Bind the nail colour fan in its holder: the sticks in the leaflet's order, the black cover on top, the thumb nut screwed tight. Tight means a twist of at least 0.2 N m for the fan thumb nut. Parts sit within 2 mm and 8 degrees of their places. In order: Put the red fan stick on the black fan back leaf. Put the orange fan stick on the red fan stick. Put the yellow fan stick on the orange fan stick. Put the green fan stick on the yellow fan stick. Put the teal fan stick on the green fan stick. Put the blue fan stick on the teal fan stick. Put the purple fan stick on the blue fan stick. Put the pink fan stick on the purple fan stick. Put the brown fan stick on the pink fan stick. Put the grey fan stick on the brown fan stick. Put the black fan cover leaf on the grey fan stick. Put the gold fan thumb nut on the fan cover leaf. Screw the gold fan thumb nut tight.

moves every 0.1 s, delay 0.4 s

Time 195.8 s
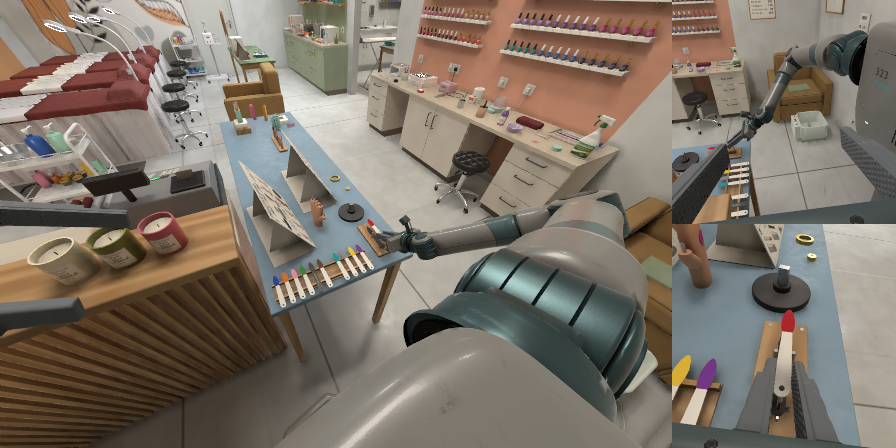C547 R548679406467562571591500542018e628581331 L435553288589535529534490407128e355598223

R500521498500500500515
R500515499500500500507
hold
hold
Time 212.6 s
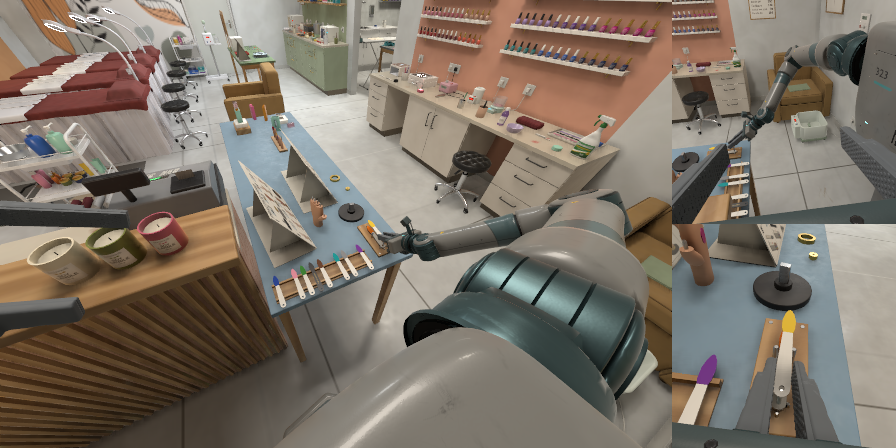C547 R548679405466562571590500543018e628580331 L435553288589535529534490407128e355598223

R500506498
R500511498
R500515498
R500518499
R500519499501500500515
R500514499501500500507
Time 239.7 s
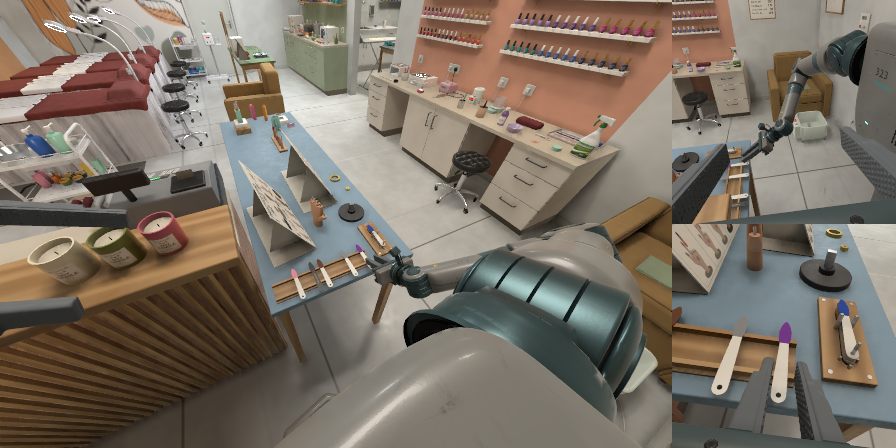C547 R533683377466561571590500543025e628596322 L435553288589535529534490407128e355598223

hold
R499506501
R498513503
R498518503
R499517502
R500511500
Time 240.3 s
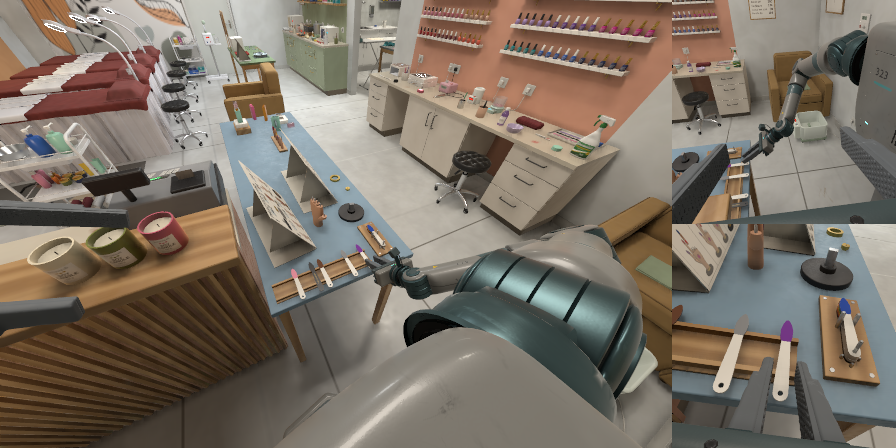C547 R533683377466561571590500543025e628597322 L435553288589535529534490407128e355598223

hold
R500501499
R500500499500500500488
hold
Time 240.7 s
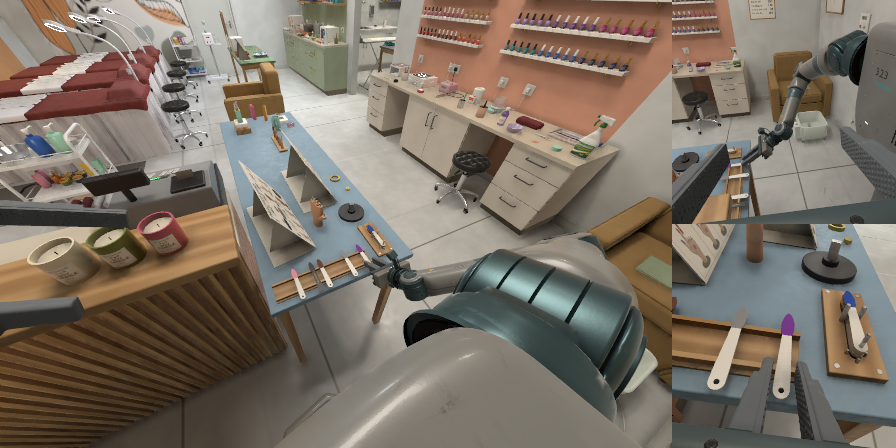C547 R533689378466561571590500543025e626601320 L435553288589535529534490407128e355598223

R500499499
hold
hold
R500499499500500500494
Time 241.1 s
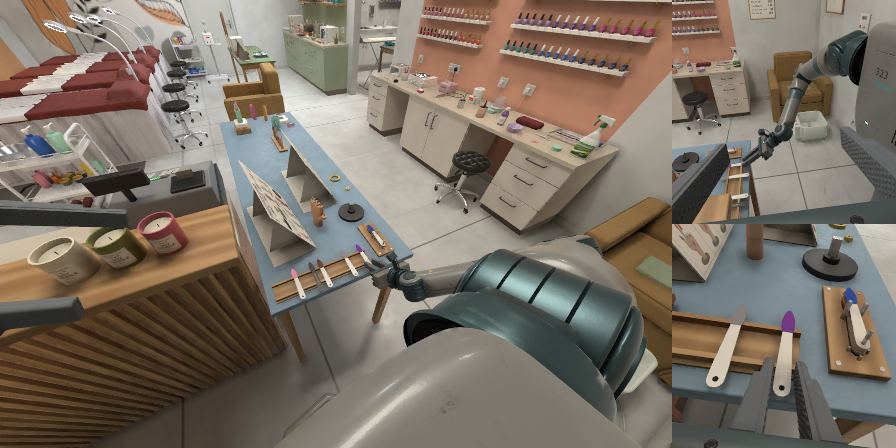C547 R533690378466561571590500543018e626602320 L435553288589535529534490407128e355598223

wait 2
R500486499
R501474501
R505463509
R511462520
R520471535
R526483547
R531493553
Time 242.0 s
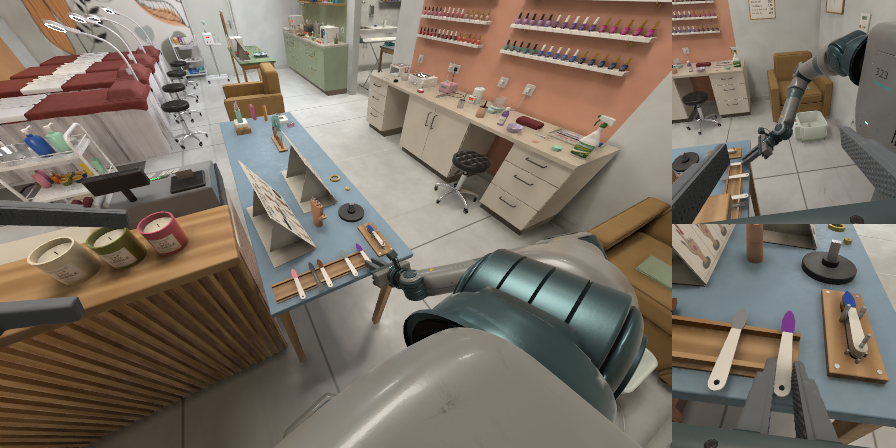C547 R533685379466561571590501543018e627596323 L435553288589535529534490407128e355598223

R531497554
R526503544
R518508531
R510507517
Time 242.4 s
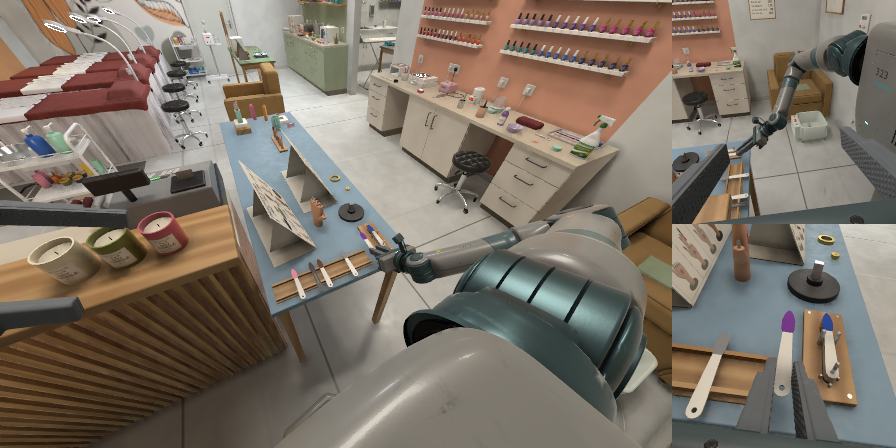C547 R539677390466561571590501543018e629583329 L435553288589535529534490407128e355598223

R505504507
hold
hold
hold
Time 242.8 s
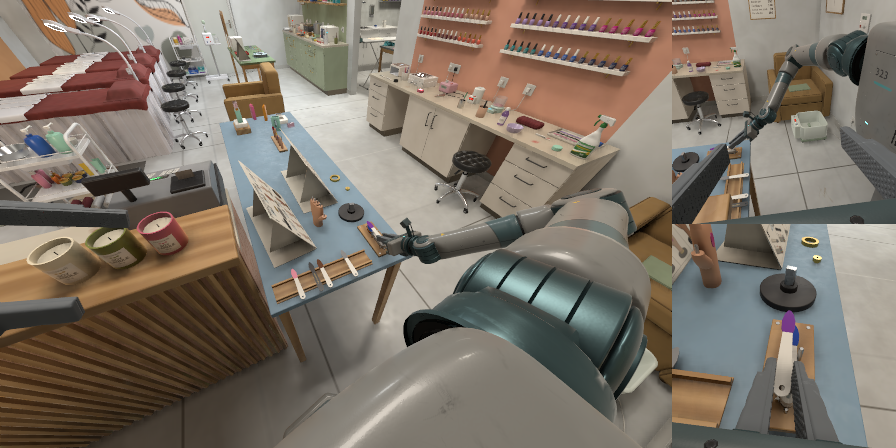C547 R547678404466561571590501543018e628581331 L435553288589535529534490407128e355598223

R500499498
R500500498
R500504498
R500508498
R500514498
R500517499501501500514
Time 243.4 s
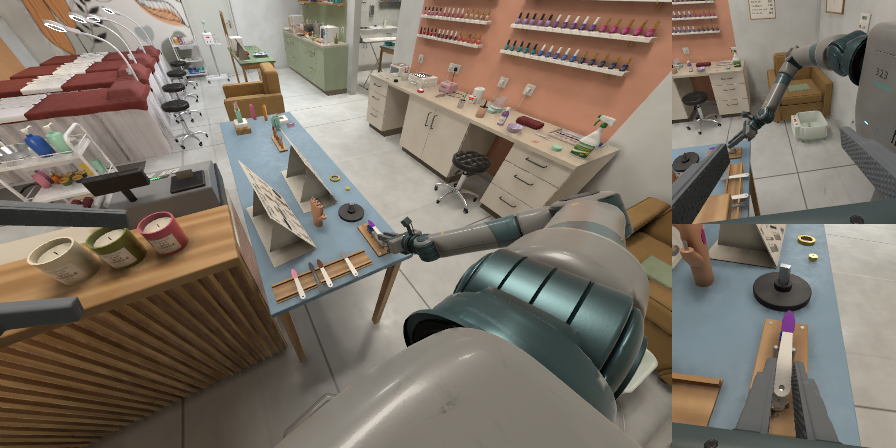C547 R548679405466561571590500543018e628581331 L435553288589535529534490407128e355598223

R501514499501501499507
hold
R500502499500500500500
R500500498
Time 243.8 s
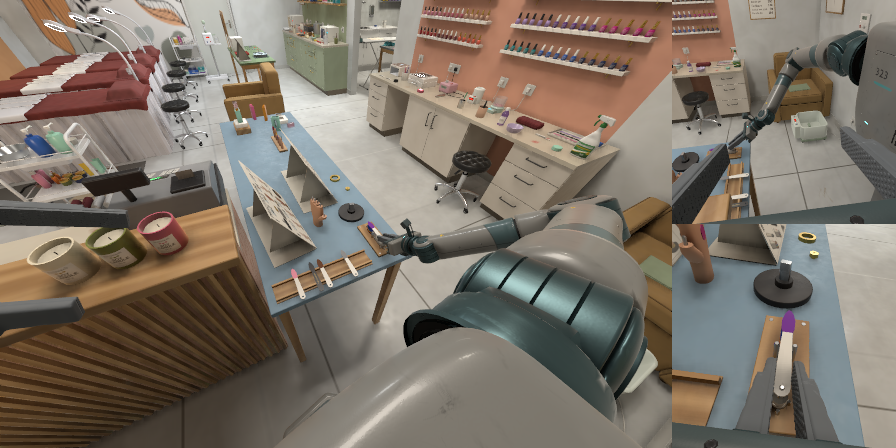C547 R548683405466561571590500543018e628586329 L435553288589535529534490407128e355598223

hold
hold
hold
R499484498
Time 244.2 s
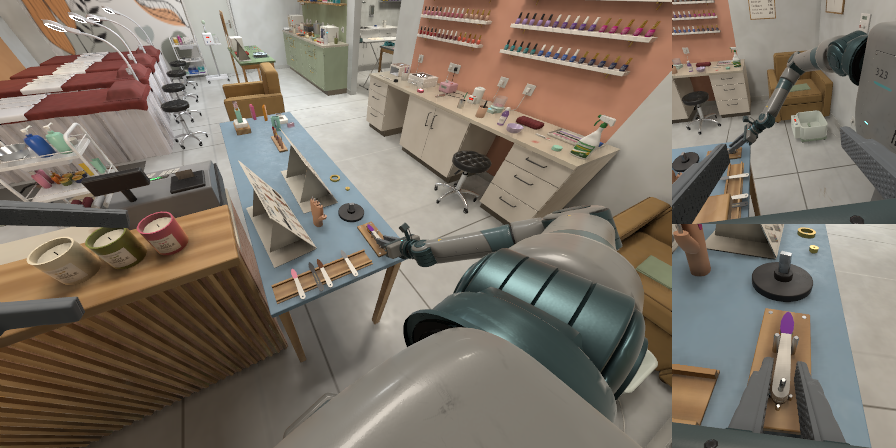C547 R548686405467561572591500542025e627588328 L435553288589535529534490407128e355598223

R496472496
R481470485
R464477473
R451488463
R445495458
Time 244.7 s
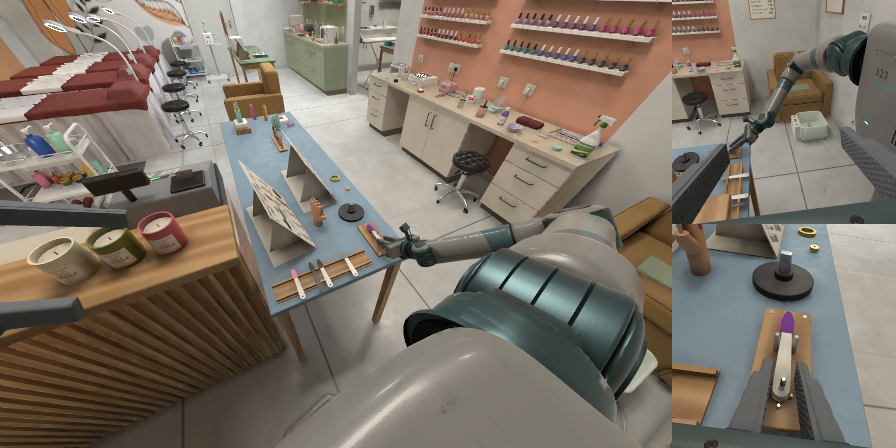C547 R548684405466561572591500542025e628585329 L435553288589535529534490407128e355598223

R441500456
R440501455
R440502455e471565484
R440502455e466565483
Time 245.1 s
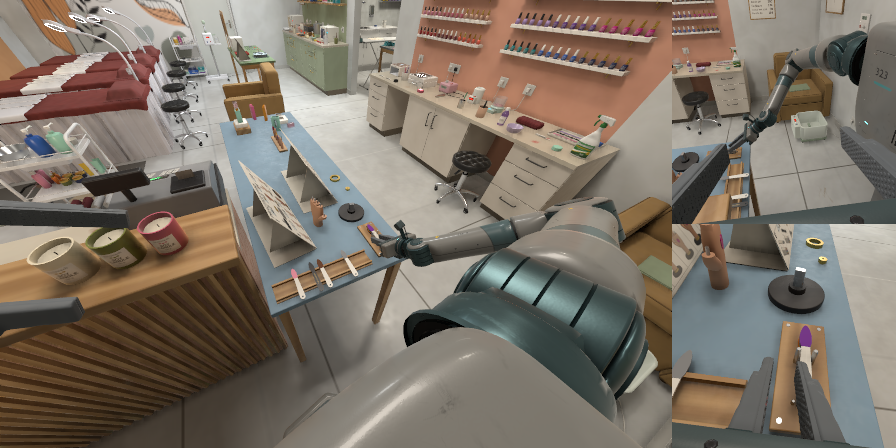C547 R537677397467561572591500542025e626589329 L435553288589535529534490407128e355598223

R440502455e460565482
R439502455e455562482
R439502455e450560480
R440502455e446557479
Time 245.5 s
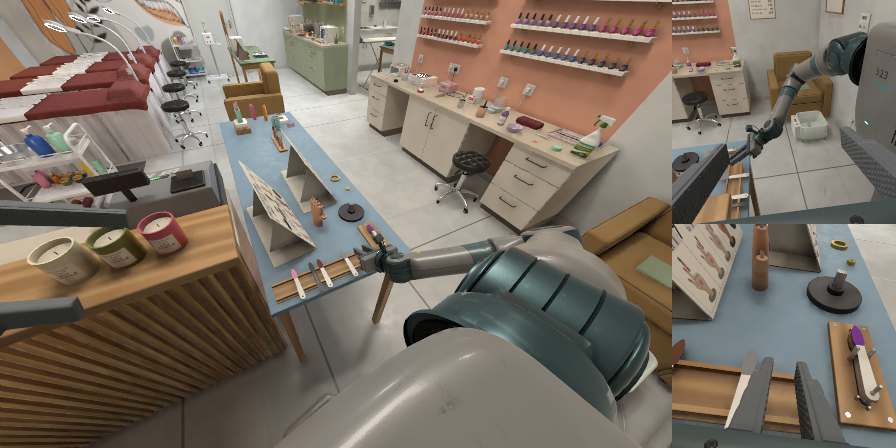C547 R518678383467561572591500542025e618609325 L435553288589535529534490407128e355598223

R440501454e443554478
R441500454e441550476
R441497455500499500500e439545475
R444498456
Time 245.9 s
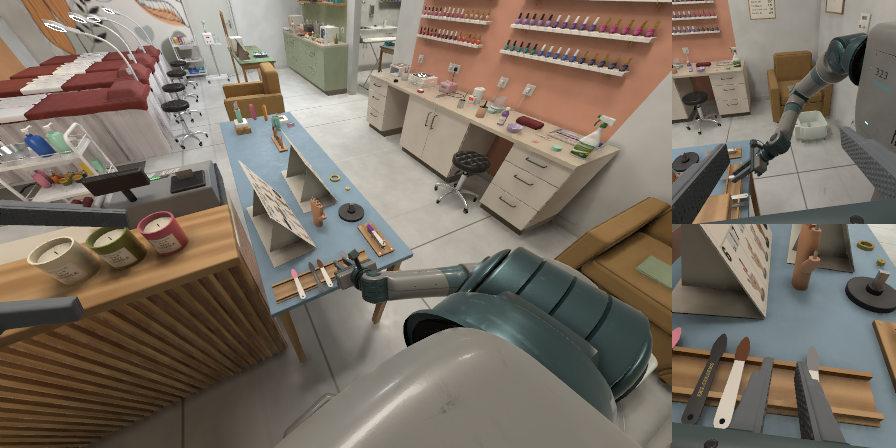C547 R498679369467561572591500542025e603629318 L435552288589535529534490407128e355598223

R455504464
R469511474
R483511486
hold
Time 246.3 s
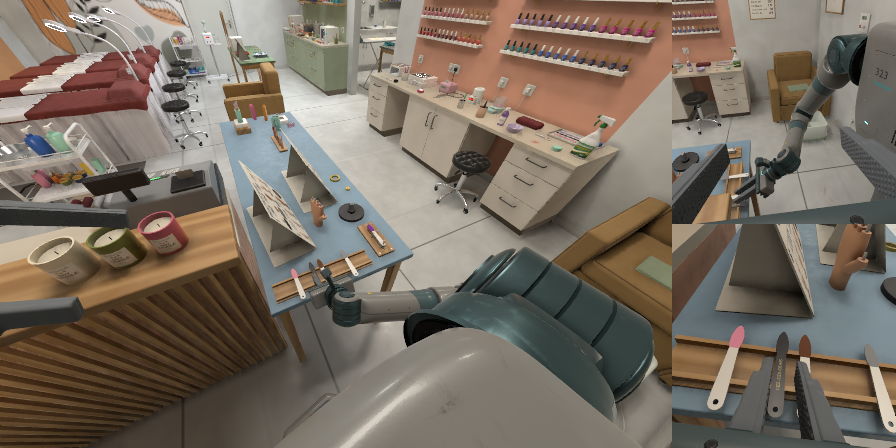C547 R479679354466561572591500542025e584645310 L435553288589535529534490407128e355598223

hold
hold
hold
hold
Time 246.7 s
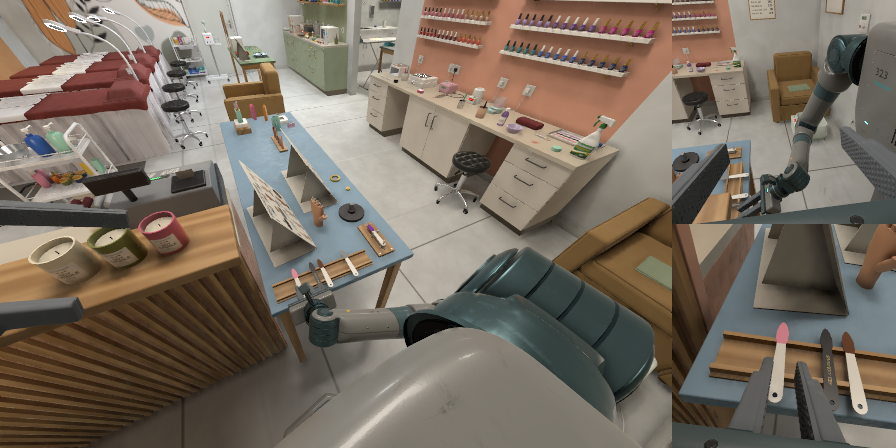C546 R469682347467561572590500543025e576650306 L435553288589535529534490407128e356598224

hold
hold
R502500500
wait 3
R500507503
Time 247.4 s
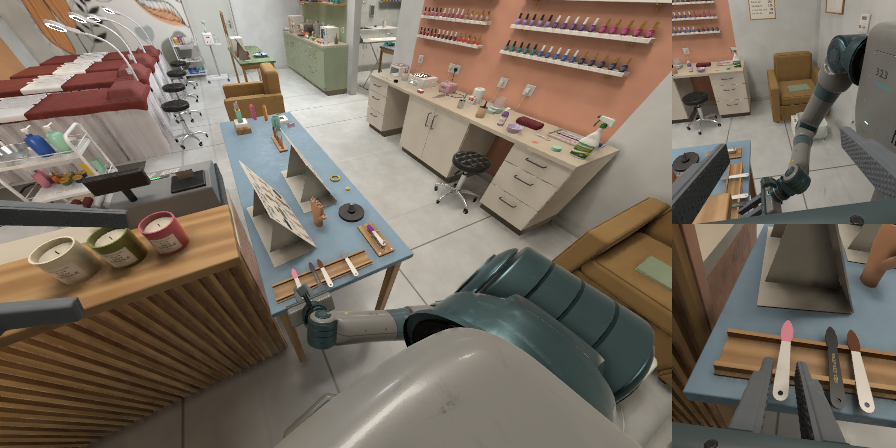C547 R469683346466561571590500543025e576650306 L435553288589535529534490407128e356598224

R499513505
R499518505
R499517502
R500512500
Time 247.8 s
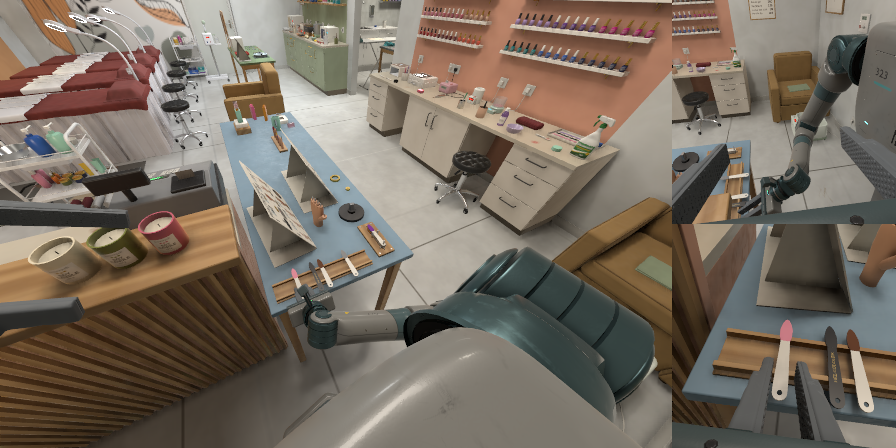C547 R469684347466561571590500543025e576650306 L435553288589535529534490407128e356598224

hold
hold
R501500499500500500489
hold
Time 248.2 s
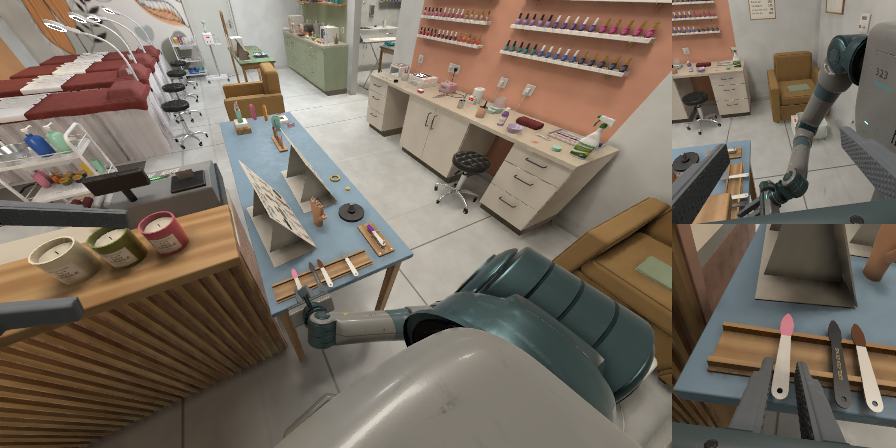C547 R468689348466561571590500543025e576650305 L435553288589535529534490407128e356598223

hold
hold
hold
R500499500500500500494
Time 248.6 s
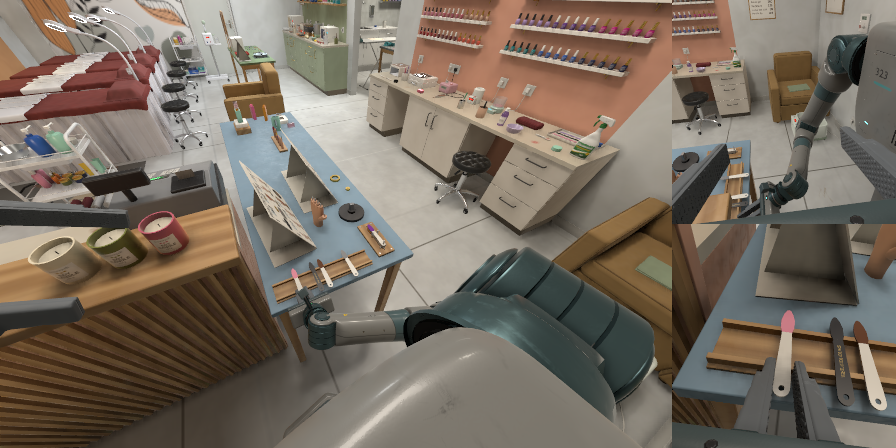C547 R468690348466561571590500543018e576650305 L435553288589535529534490407128e356598224

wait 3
R502485500
R506473503
R521470514
R537477526
R550486535500500500500
R557491540
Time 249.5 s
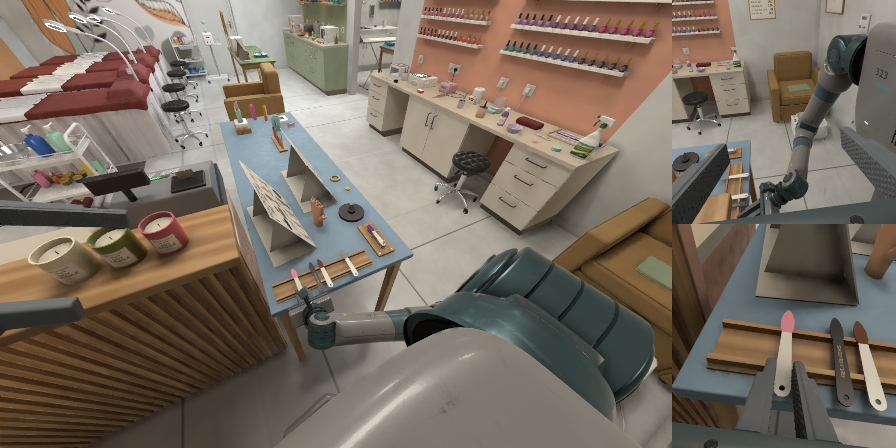C547 R468688348466561571590500543018e576649306 L435553288589535529534490407128e356598224

R560494542
R560495542
R560495542
R559495542
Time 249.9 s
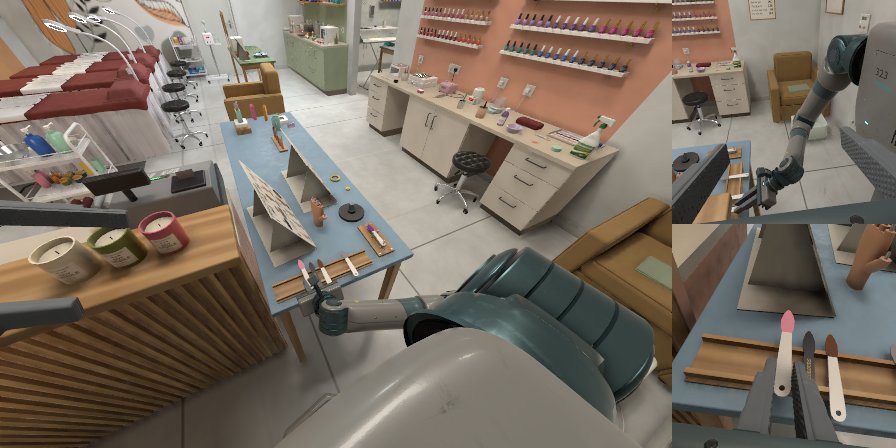C547 R480681356466562571590500543018e590640314 L435553288589535529534490407128e356598224

R560495542
R560495542
R560494542
R559495542
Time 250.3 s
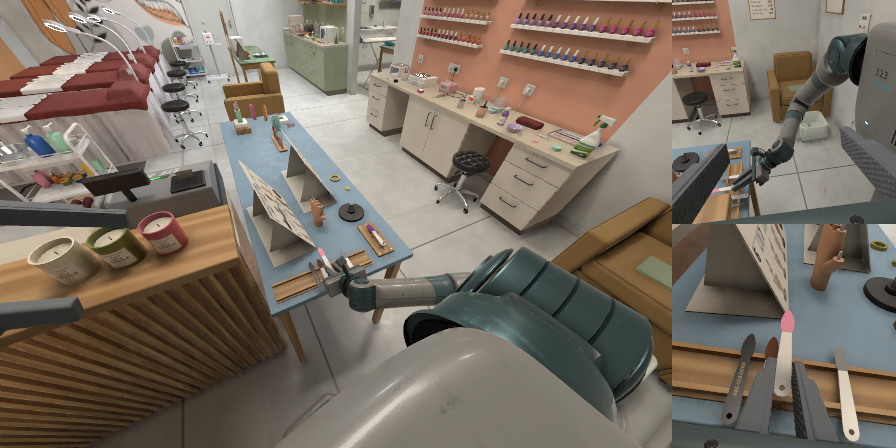C547 R499679370466562571590500543018e608623321 L435553288589535529534490407128e355598223

R559495542
R560495542
R559495541
R557496539500501499500
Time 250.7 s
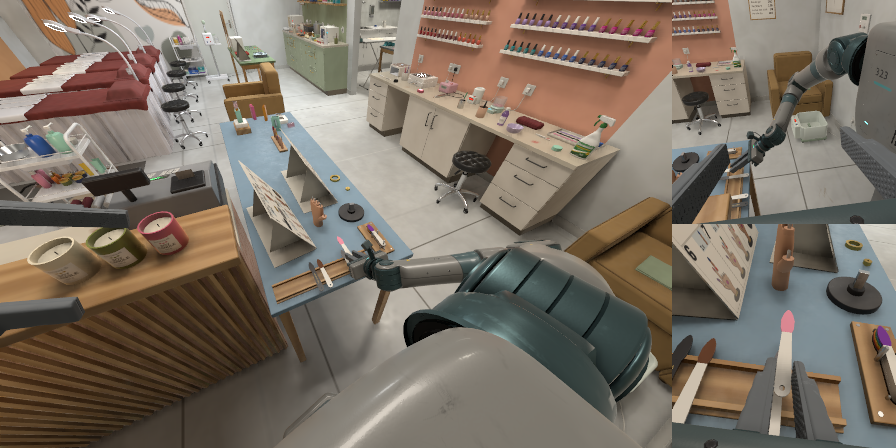C547 R518678384466561571590500543018e621603327 L435553288589535529534490407128e355598223

R546501532
R534507523
R520507513
hold
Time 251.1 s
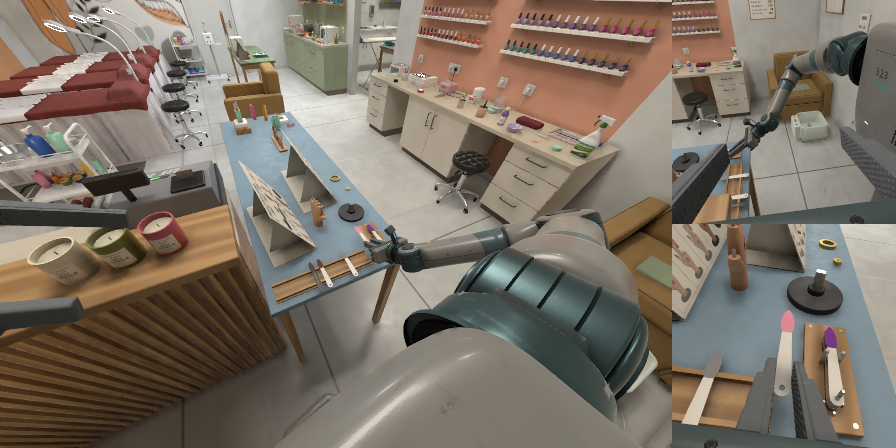C547 R537677398466561571590500543018e627585330 L435553288589535529534490407128e355598223

hold
R501499499
hold
hold
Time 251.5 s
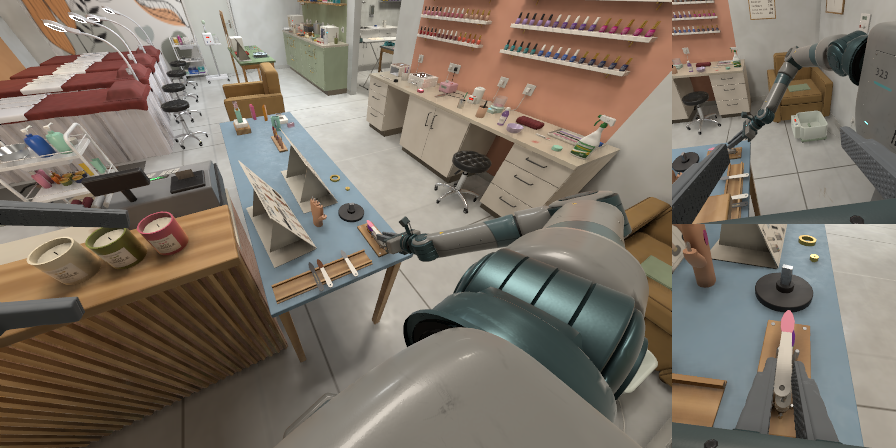C547 R547679405467562571591500542018e628581331 L435553288589535529534490407128e355598223

hold
hold
R499498498
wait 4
R500499498500501501500
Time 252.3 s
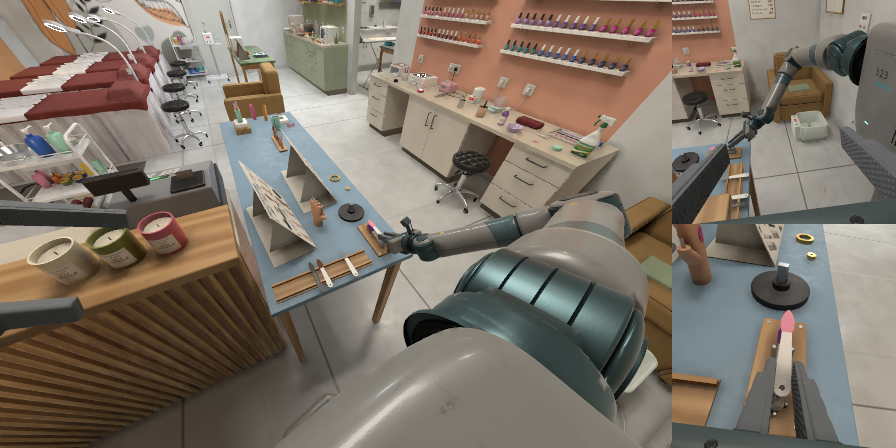C547 R548679406467562571591499542018e628581331 L435553288589535529534490407128e355598223

R500500497
R500503497
R500506498
R500512499
R500515499501500500514
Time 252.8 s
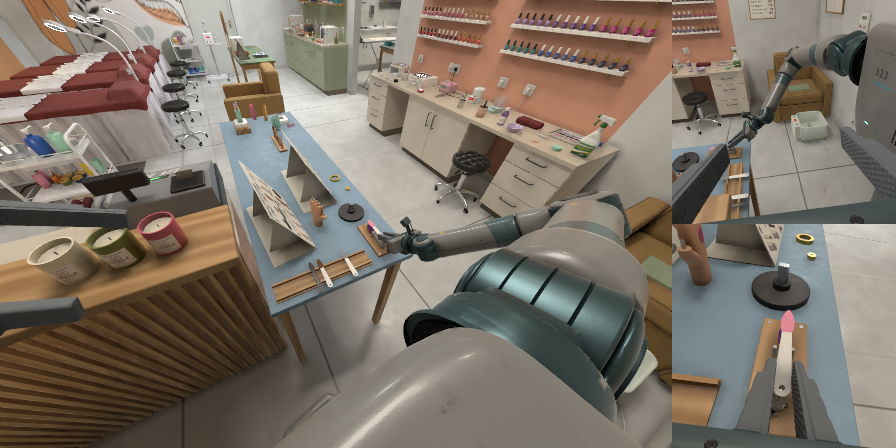C547 R548680405467562572591500542018e628581331 L435553288589535529534490407128e355598223

R500512499501500500507
R500507498
R500502498500500500500
hold
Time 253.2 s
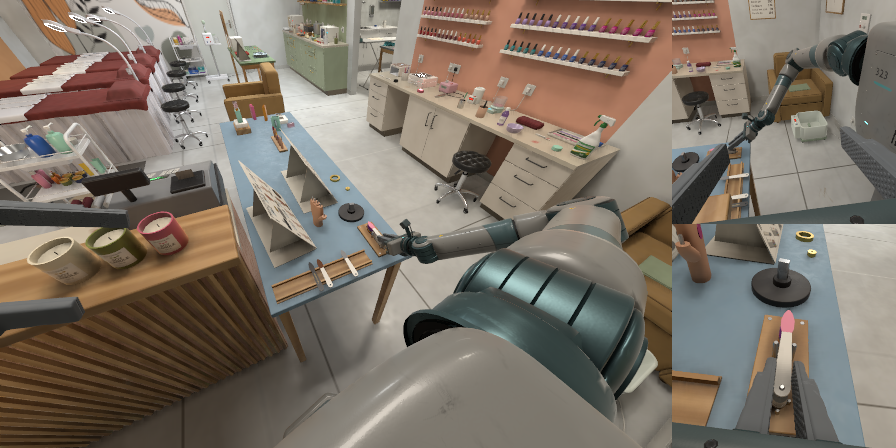C547 R548683405467561572591500541020e628585329 L435553288589535529534490407128e355598223

hold
hold
R499485498
R496474495
